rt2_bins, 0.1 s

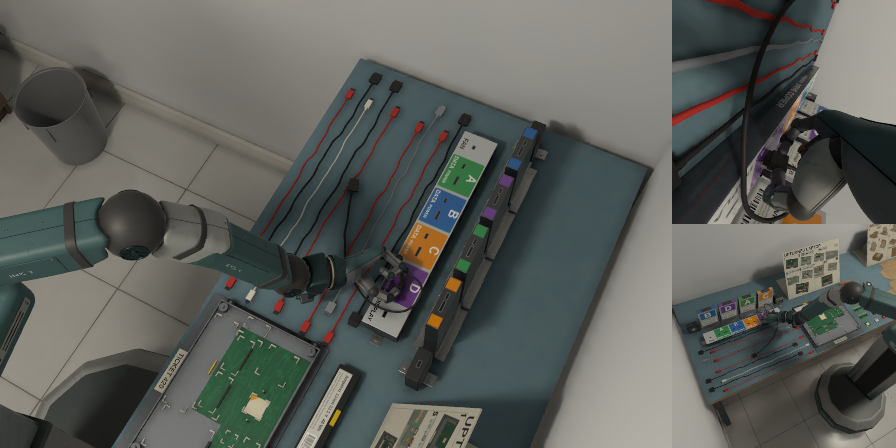R 380 -671 55, -20 -88 -43, 98 -20 -4, 9, tips 19 30 107, 25 62 109, 6 45 63. Base. Camera -156 -789 1431, 41 18 -89, 27 -96 -7

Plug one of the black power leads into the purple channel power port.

0 129 128 128 125 129 129 255 128 128 128 128 128 128 128 128 128 128 128 128
